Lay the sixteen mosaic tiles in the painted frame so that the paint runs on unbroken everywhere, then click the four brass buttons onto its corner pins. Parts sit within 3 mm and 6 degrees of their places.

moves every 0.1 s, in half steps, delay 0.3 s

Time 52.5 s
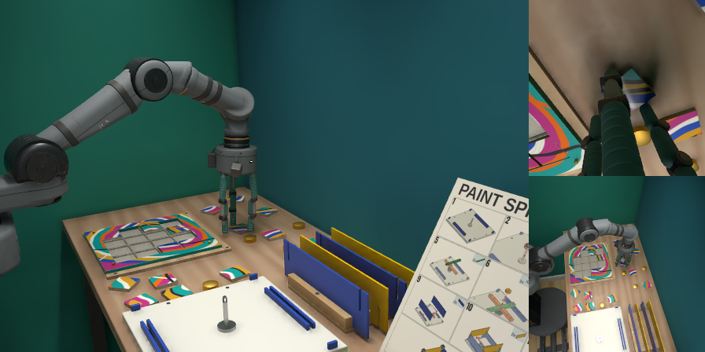C516 R479630585494600493570509571057e438534560

hold
R500494500
R500486500
R494478498500502500500
R481472492
R456466481500506500500
R431460471500510500500
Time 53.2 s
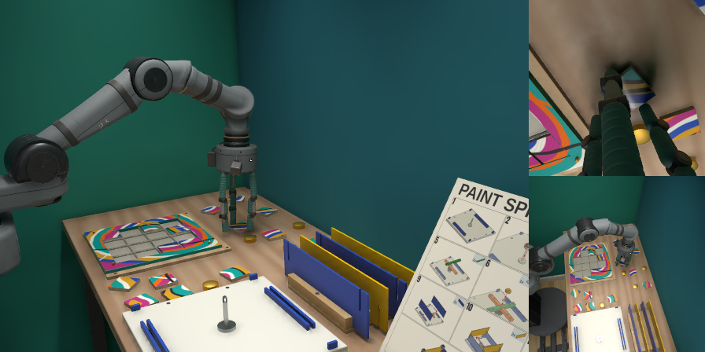C516 R479628585494600493570509571057e437533559

R408462460500514500500
R391470453499516502500
R385484451499518502500e422434468
R385498451498518501500
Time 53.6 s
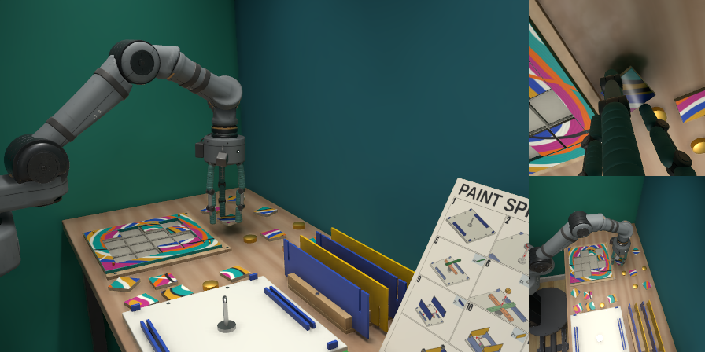C516 R467620580494600494574508567057e426518554

R383508453497518503500
R387512452499516504500
R402516456499514502500
R418518465498512501500
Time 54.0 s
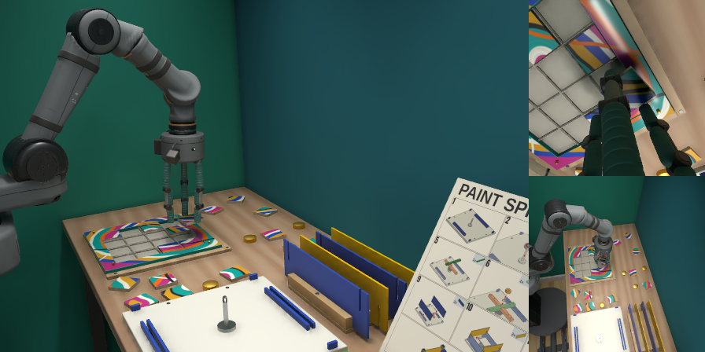C516 R442618570494600495582508557057e409505546

R446520478497508503500
R474520488
R491514495499502502500
hold
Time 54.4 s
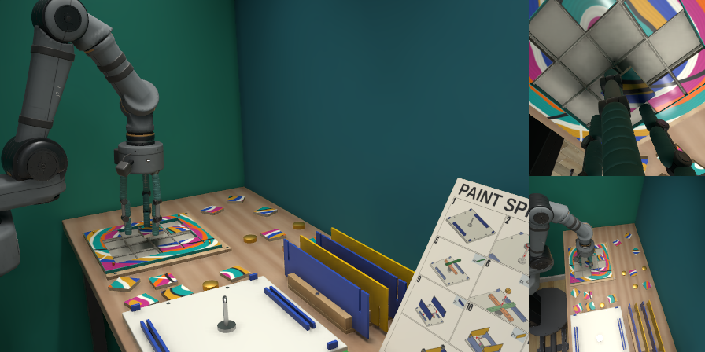C516 R422621561494600495587508548057e399501542

hold
hold
hold
hold
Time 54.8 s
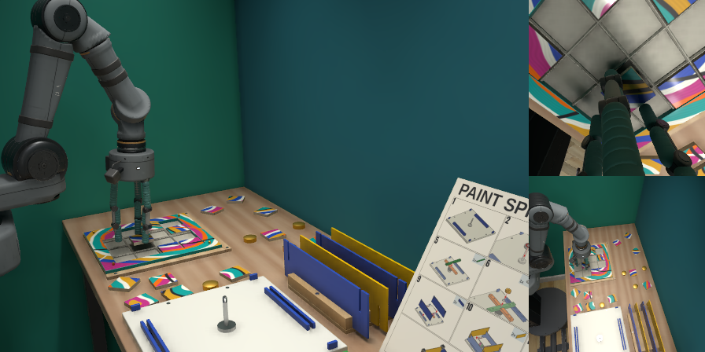C516 R420624560493600495588509547057e400501543

R500508500
R499516502
R499516502
R500512500
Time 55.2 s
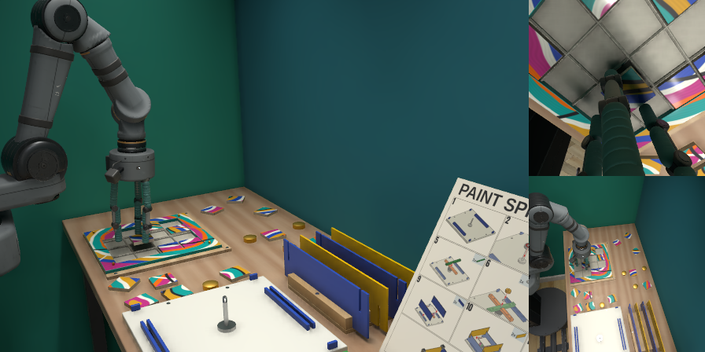C516 R420624560493600495588509547057e400501543

R500510500
R500508500
hold
R500502500500500500511
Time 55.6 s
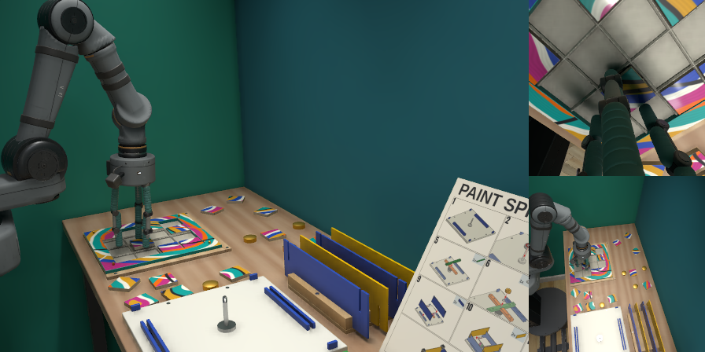C516 R420627561492600495588509547057e403503546

hold
hold
hold
hold
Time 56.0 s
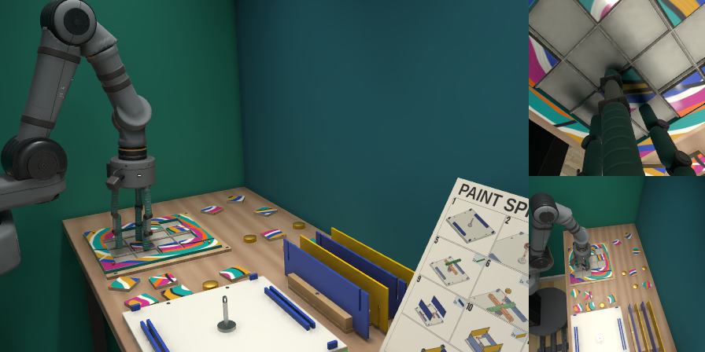C516 R420628561492600495588509547059e404503546

hold
R500492500
R501486498
R504480495500504500500
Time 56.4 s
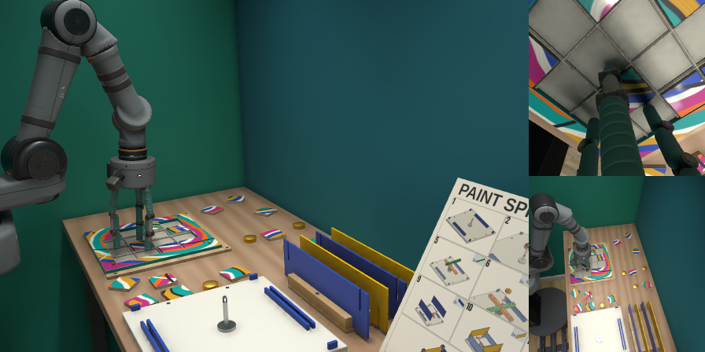C516 R420628561492600495588509547068e404503546

R513474491500510500500
R533466481500524500500
R554462466501538498500
R574472455501552498500
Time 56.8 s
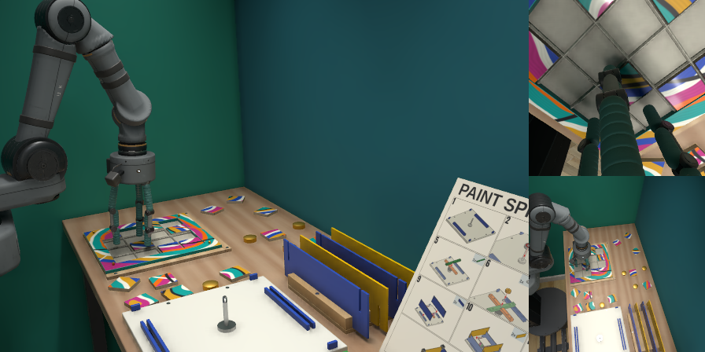C516 R422624560492600495590509544068e401501543

R586484448501560498500
R591494446500564500500
R594500444501566498500
R594504444501564498500
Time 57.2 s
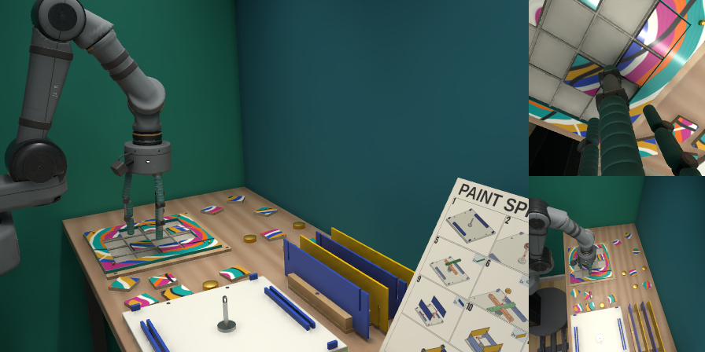C516 R436617551493600499599508508068e405501534

R594506444500564500500
R596512445500564500500
R595516447501562498500
R585518452501556498500
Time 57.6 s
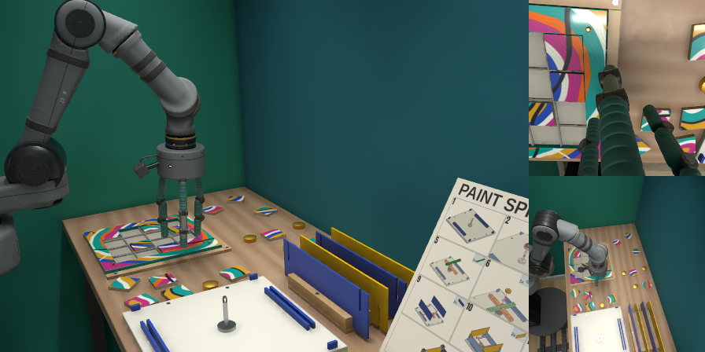C516 R457618538492600503591508460068e419505527

R570518460500546500500
R545520474500528500500
R523520486501514498500
R509512497
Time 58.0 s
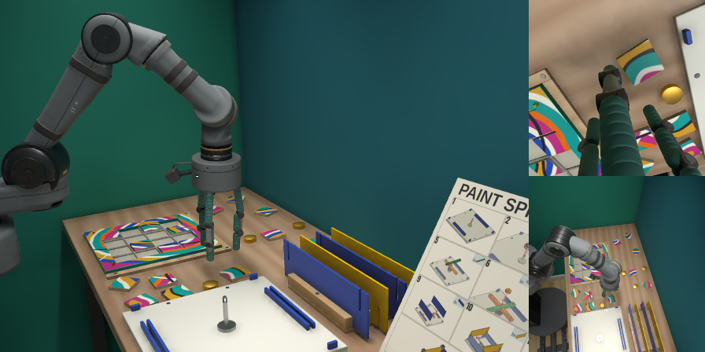C516 R475622527493600506566509425068e433513520

R502504501
hold
hold
R499510502
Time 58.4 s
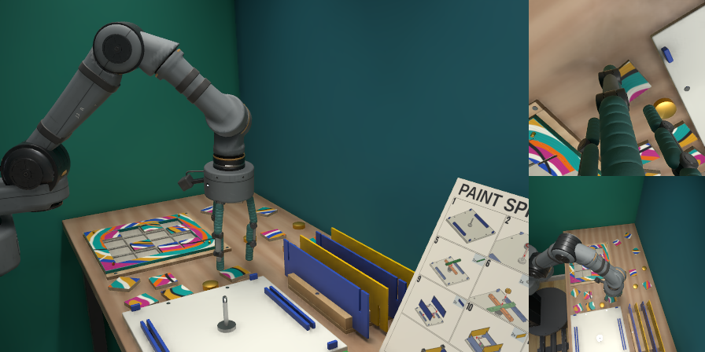C516 R478625525494600507561509421068e436515519

R499520502498500499500
R500522500
R500518500
R500512500
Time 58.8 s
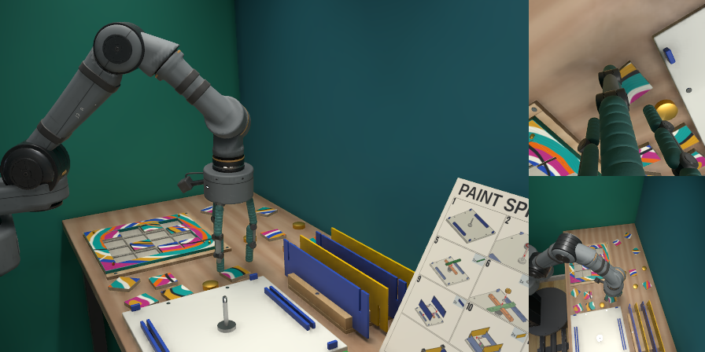C516 R478627526494600506561509421068e437516519

R500508500
hold
hold
R500500500500500500487
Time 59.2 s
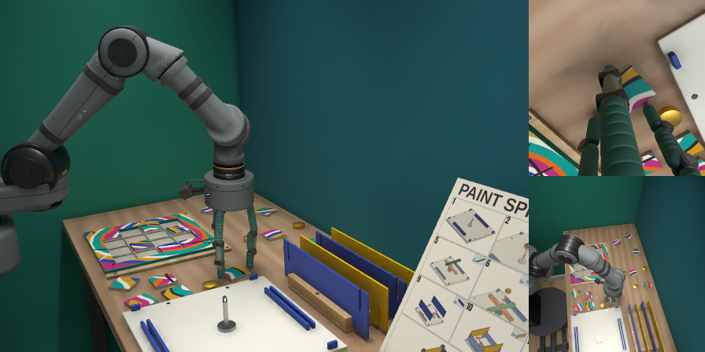C516 R478630526494600506561508421068e438517520

hold
hold
hold
hold
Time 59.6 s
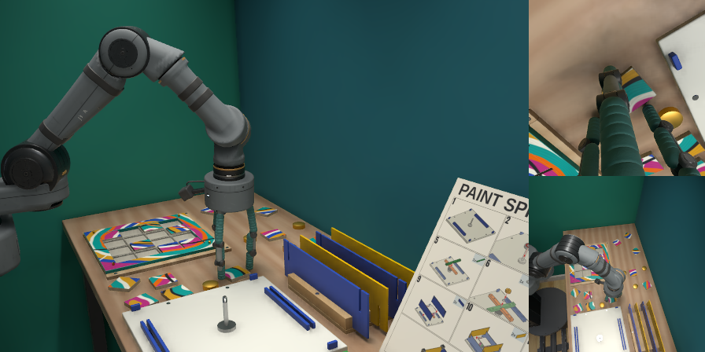C516 R478630526494600506561508421060e438517520

hold
R500494500
R499486502
R495478503500496500500
R488472507500486500500
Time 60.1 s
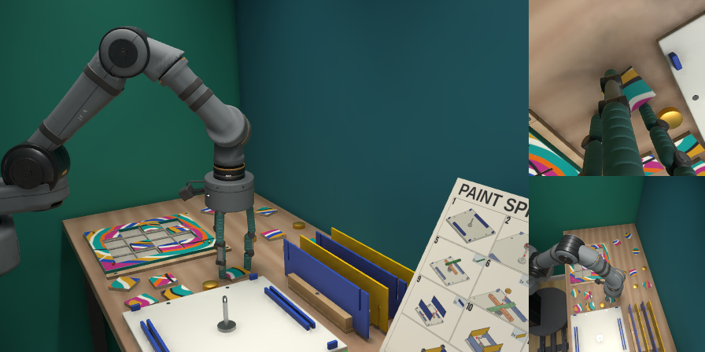C516 R478630526494600506561508421057e438517520

R472466517500466500500
R454462528500446500500
R439464536500428500500
R432472540500416500500
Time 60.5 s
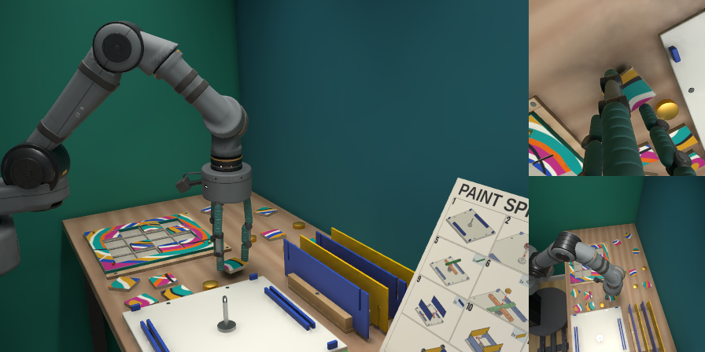C516 R475624528494600505571508430057e434513521

R429484542500412500500
R431492542499412502500
R434494541499412502500
R436496541499410502500
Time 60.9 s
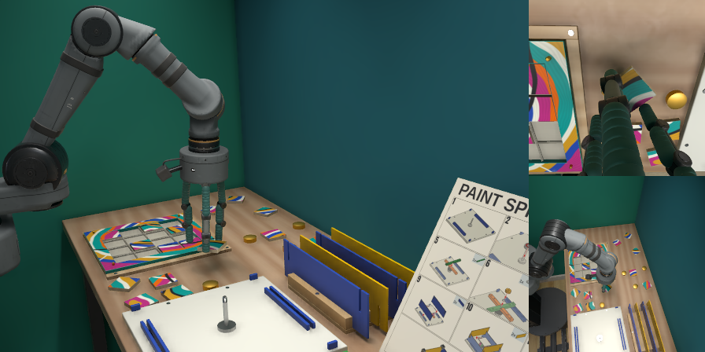C516 R461618536493600501598507483057e422506526

R437498542499410502500
R439502542499410502500
R443504546499412502500e462490530
R445506546500412500500
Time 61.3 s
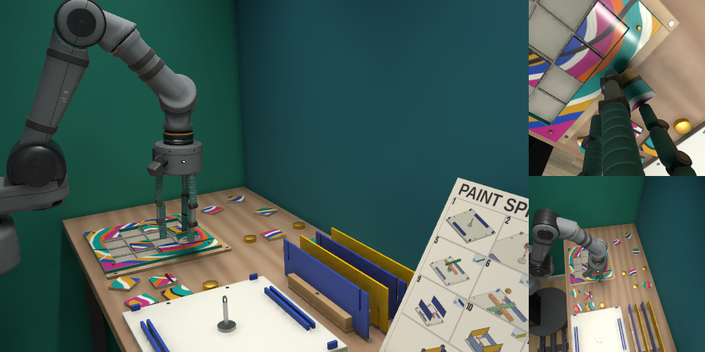C516 R449617544493600496591508542057e414503530

R444508548500412500500
R446510549499412502500
R445512551499412502500
R447514553501414502500
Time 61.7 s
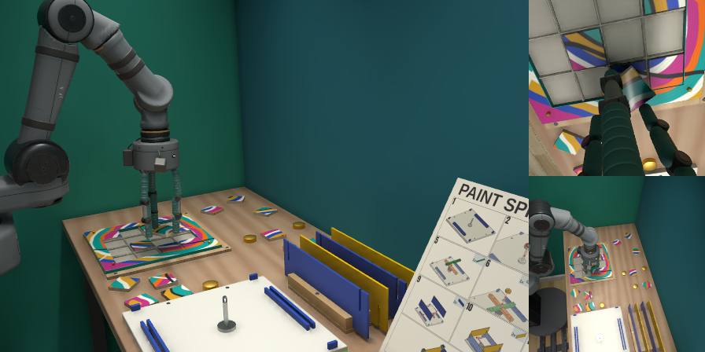C516 R436618554498600492544508590057e406501536

R454514549502424501500
R463514539500438500500
R476516526499460502500
R488516513501480502500
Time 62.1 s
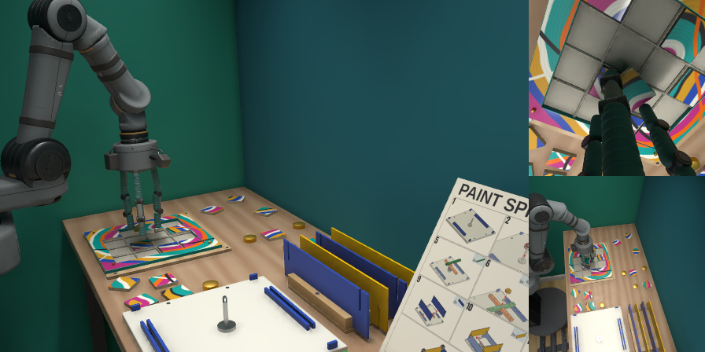C516 R424620566502600492479509597057e400501542

R496508505502492501500
hold
hold
R500500500
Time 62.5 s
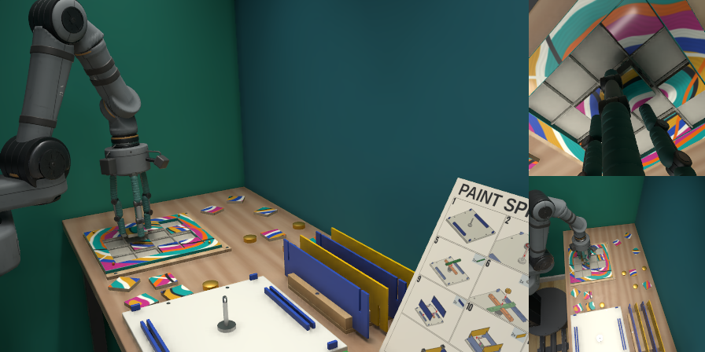C516 R420624571504600492454509588057e398502548

R500502500
R500508500
R500514500
R500516500
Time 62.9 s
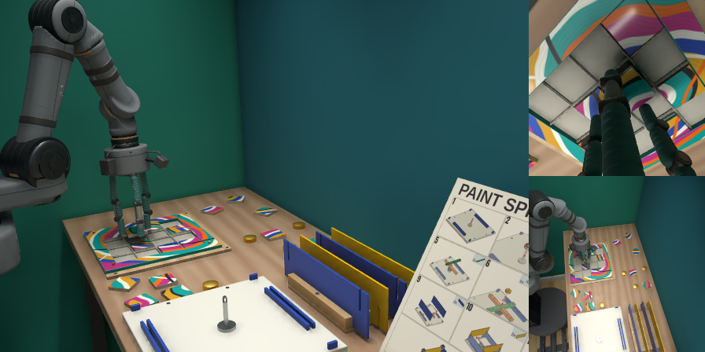C516 R420624571504600493454509588057e398502548

R501514498
R501510498
R500506500
R500504500
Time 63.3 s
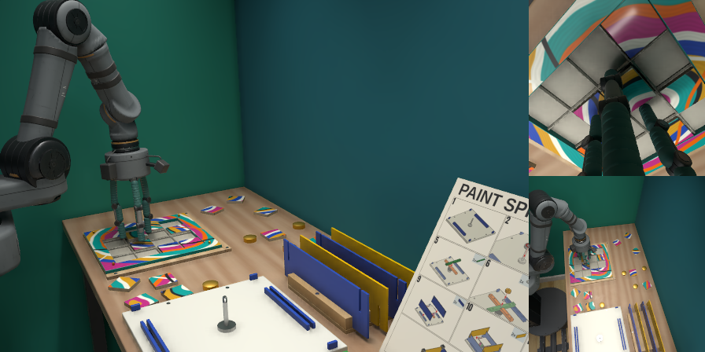C516 R420627571504600493454509588057e400503550

R500502500500500500511
hold
hold
hold
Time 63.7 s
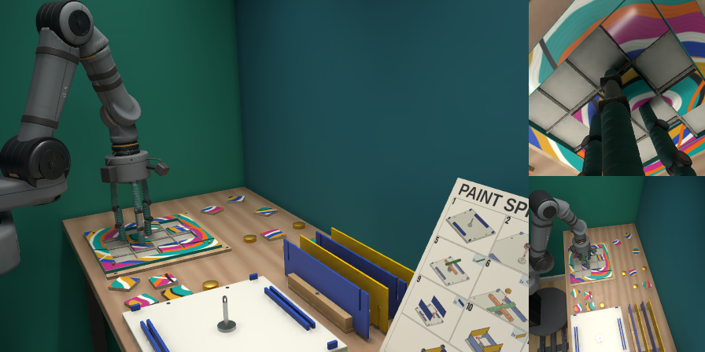C516 R420628571504600493454509588057e400504551

hold
hold
hold
hold
hold
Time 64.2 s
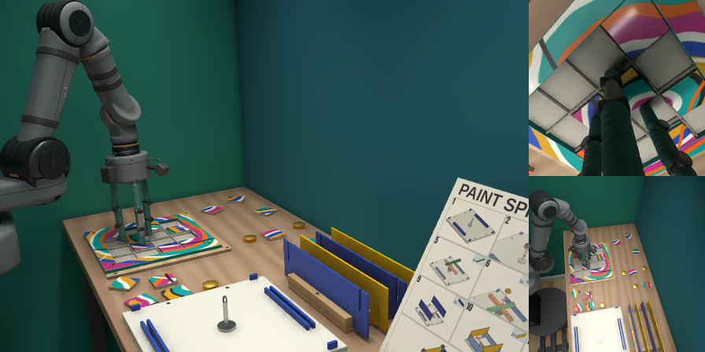C516 R420628571504600493454509588064e400504551

hold
R500494500
R500486500500502500500
R502478499501506498500
R509474497502514499500
R525474493505532497500
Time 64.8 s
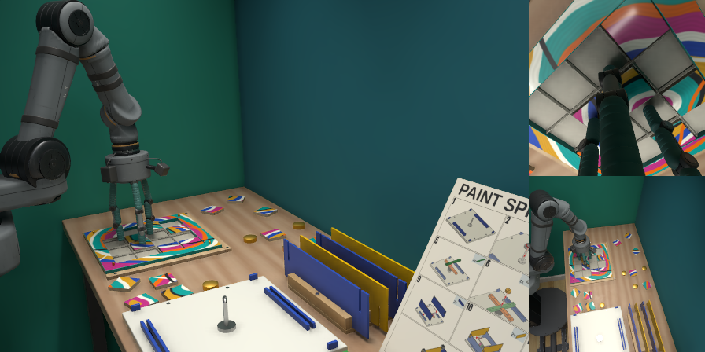C516 R420627571504600493454509588068e399503550

R541474489508552494500
R552480488511572493500
R558488488512584493500
R564494490512588493500
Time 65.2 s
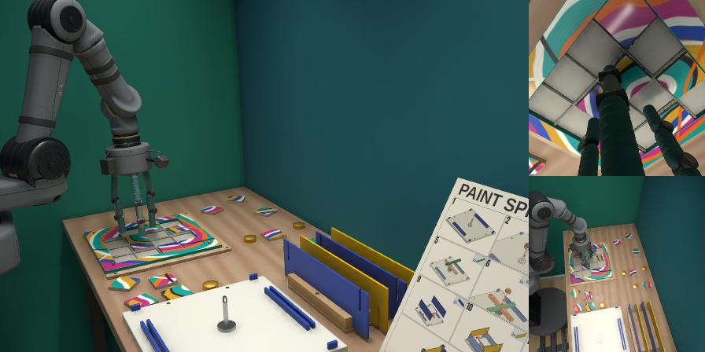C516 R423622570505600494466507594068e398501545

R565496492514588496500
R566496495516588496500
R566496495516588496500
R568498497517588499500e524508505
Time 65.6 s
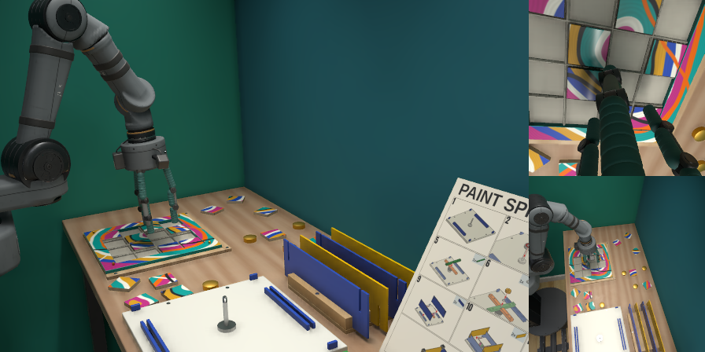C516 R435619567508600499526499597068e401501541

R569498500517588499500e525510505
R572498503517588499500e530512503
R575498501518588501500e535514502
R577500502522588502500
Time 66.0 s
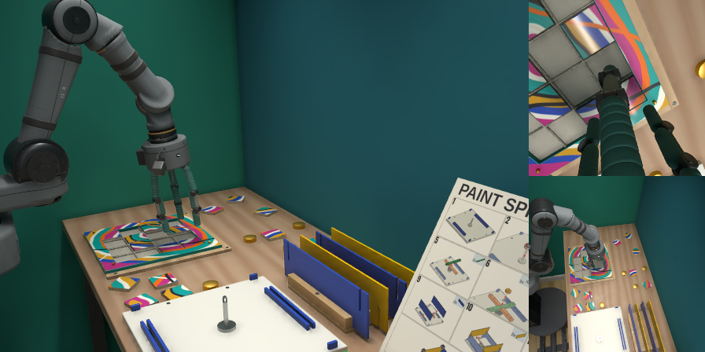C516 R451618566511599506585488551068e409503540

R577500502522588504500
R579500501521586506500
R584502500523586507500
R586502498523586507500
